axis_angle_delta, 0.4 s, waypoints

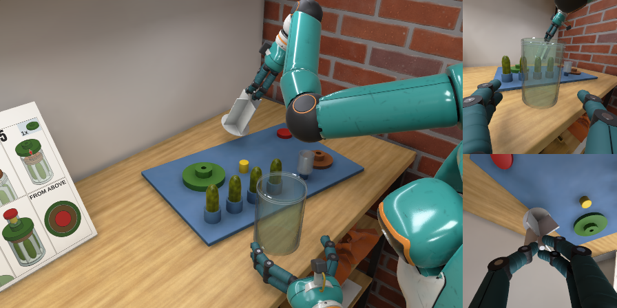R 510 -499 190, 50 0 -86, -19 98 -12, 0, tips 0 -9 146, 12 11 147, -12 3 144. L 318 -95 62, 51 -86 -3, -86 -51 1, 122, tips 0 70 145, 12 -69 147, -12 -69 147. Base. Camera 265 471 609, 25 -81 -53, -95 -31 2

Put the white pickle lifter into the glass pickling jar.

right position: 2.7 -0.3 1.1; rotation: -0.18 -0.67 0.72 25.7; thumb: 0.0 0.7 -0.3; index: 0.0 -0.9 -0.3; middle: 0.0 0.0 0.0
left position: 0.0 0.0 0.0; gripper: 12.2; index: 0.0 0.0 0.0; middle: 0.0 0.0 0.0
base: 0.0 0.0 0.0
